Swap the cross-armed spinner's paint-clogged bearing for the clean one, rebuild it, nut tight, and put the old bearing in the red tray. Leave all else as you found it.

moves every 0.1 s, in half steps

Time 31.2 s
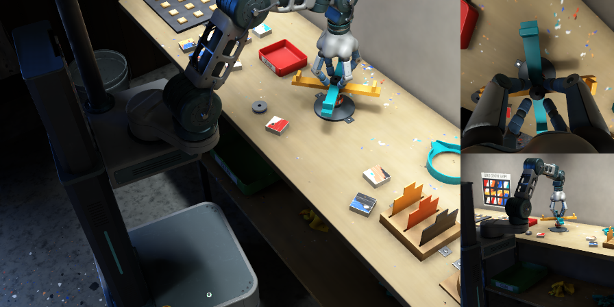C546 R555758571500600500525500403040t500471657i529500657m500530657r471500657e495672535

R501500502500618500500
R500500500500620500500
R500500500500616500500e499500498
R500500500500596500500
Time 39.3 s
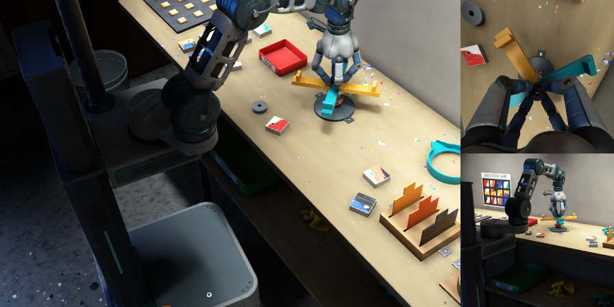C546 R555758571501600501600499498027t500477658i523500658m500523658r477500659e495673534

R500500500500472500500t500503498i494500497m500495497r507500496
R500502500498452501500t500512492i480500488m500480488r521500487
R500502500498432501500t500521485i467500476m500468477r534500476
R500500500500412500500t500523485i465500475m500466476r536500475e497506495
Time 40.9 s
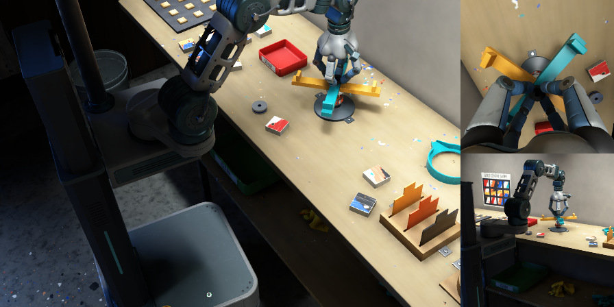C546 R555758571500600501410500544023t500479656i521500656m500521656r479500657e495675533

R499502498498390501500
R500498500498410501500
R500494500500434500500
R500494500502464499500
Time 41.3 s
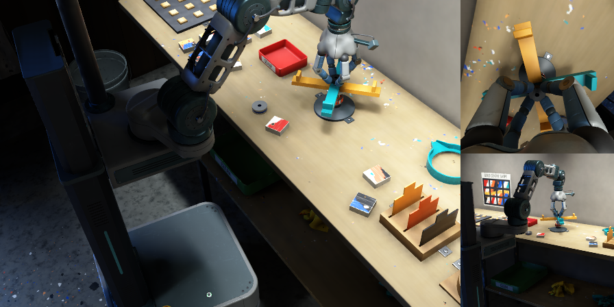C546 R555757571500600500405500469023t500479656i521500656m500521656r479500657e495675533

hold
hold
R500484500
R500466500
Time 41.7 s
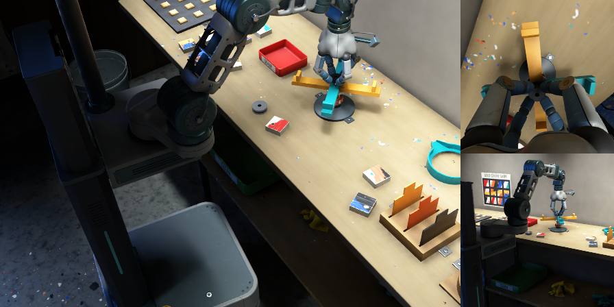C546 R555756571500600501407500464023t500479656i521500656m500521656r479500657e495674533

R500462500
R497468499
R487480505498508501500
R474492515498518501500
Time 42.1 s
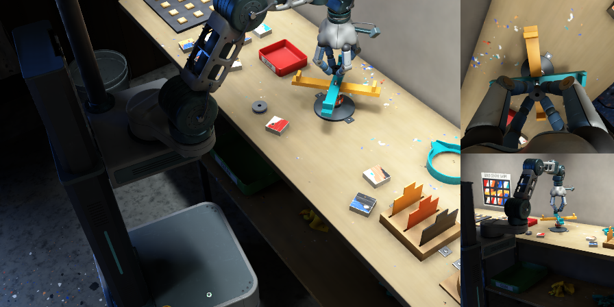C546 R554749571500600501406500466023t500479656i521500656m500521656r479500657e493672533

R450500529500534500500
R427500537500552500500e459486501
R409500546500566500500e449484499
R401500552500576500500e449484504
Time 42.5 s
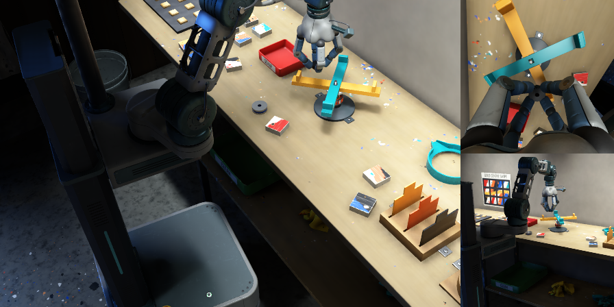C546 R539749578501600500400501501023t500479656i521500656m500521656r479500657e485669533

R397500554501580502500
R396500555501582502500
R396504555501582502500
R397512554501580502500t500520489i467499478m500467477r535499476
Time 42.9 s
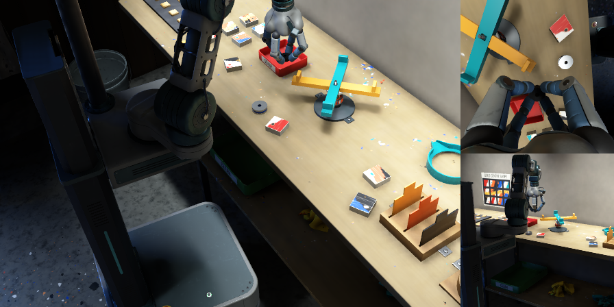C546 R520749589501600500414501550023t500479656i521500656m500521656r479500657e475666534

R406534549501572502500
R417558543499560503500
R440586532499542503500e492522535
R464600521501526502500
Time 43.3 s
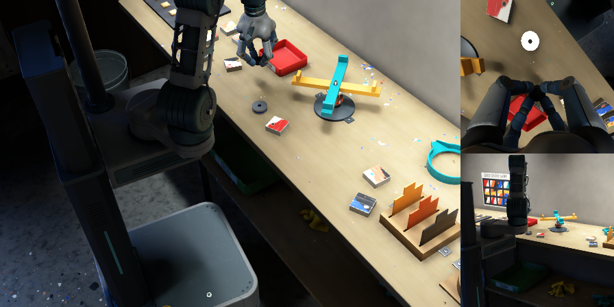C546 R500761599501600499450501586023t500479656i521500656m500521656r479500657e471667540

R484600509503514501500
R497590502
R500566500
R502540499
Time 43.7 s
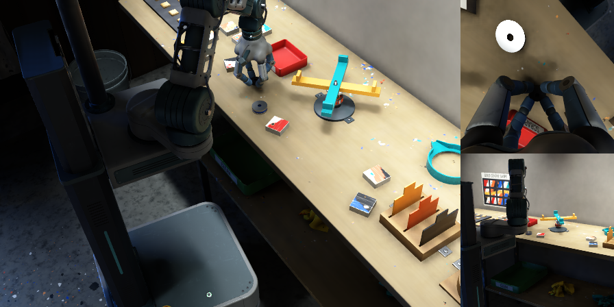C546 R498780601500600500455500589023t500479656i521500656m500521656r479500657e474673547

R503518501
Ri467499477r535499475
R500500500i467499477r535499475
Ri467499477r535499475
Rt500515492i474499484m500474484r527499483
Rt500505498i491500496m500491496r510500496
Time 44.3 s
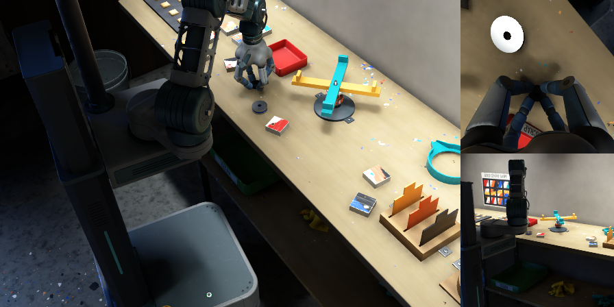C546 R498782601500600500455500589023t500479656i521500656m500521656r479500657e474674548

Rt500499500i501500500m500501500r499500500
Rt500497500i503500500m500503500r497500500
R500498500t500495500i505500500m500505500r495500500
R500484500t500482500i518500500m500519500r480500499
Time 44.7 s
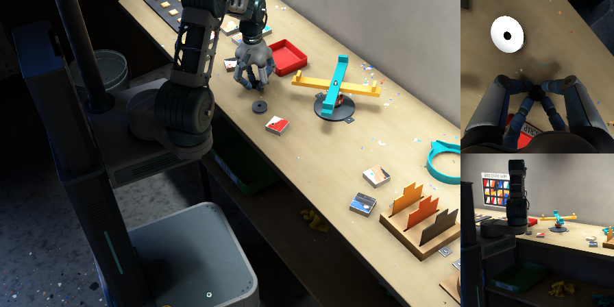C546 R498782601500600500455500589029t500476656i524500657m500523657r476500657e474673548

R500462500t500483501i518500500m500519500r481500500
R500430500t500488501i514500500m500514500r486500500
R502404499i506500500r495500500e483474462
R512390493e486476460
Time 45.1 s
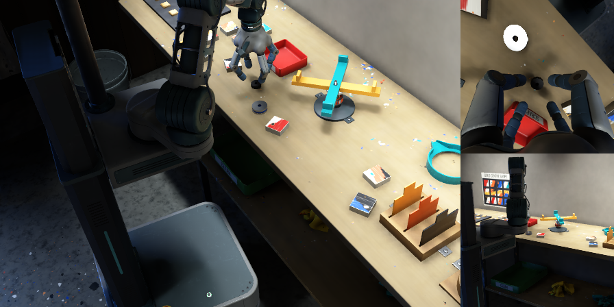C546 R498769601501600501455500589063t500459657i541500657m500541657r458500657e472669542

R526392485e492478463
R551416473
R574444460
R592472452
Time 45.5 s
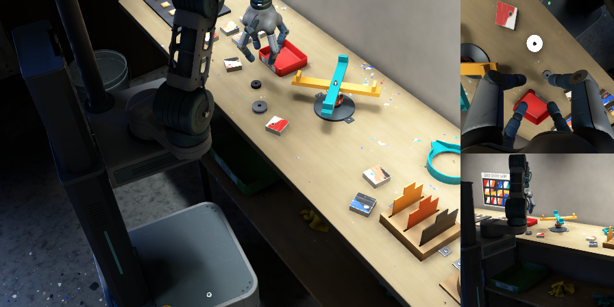C546 R508750595501600501455499589064t500459657i541500657m500542657r458500657e472665535

R602492448
R604500447
R603500446
R603500446
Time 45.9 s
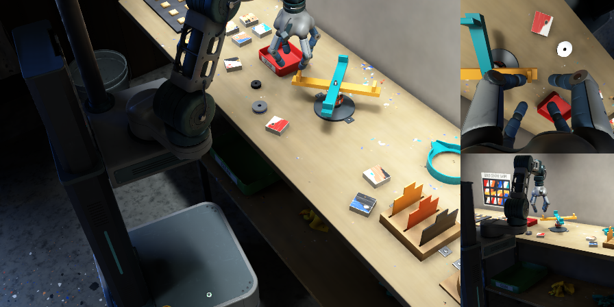C546 R529749584500600501455499589064t500459657i541500657m500542657r458500657e481667533

R603502446
R596502450e549528497
R583500457
R560500468
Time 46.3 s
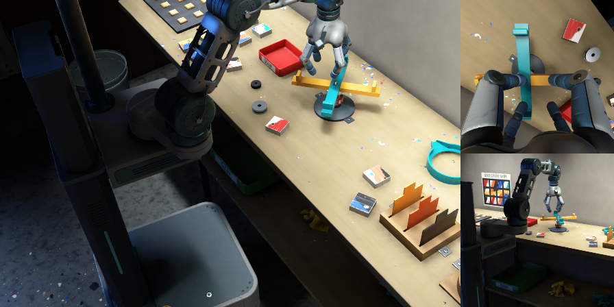C546 R550749573500600501455499589064t500459657i541500657m500542657r458500657e491673532

R538504483
R517522493
R505540497
R498562501
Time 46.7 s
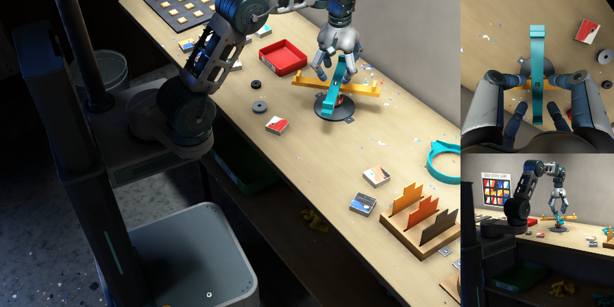C546 R555754570500600501455500589064t500459657i541500657m500542657r458500657e495675533

R498572501
R500560500
R500538500
R500518500
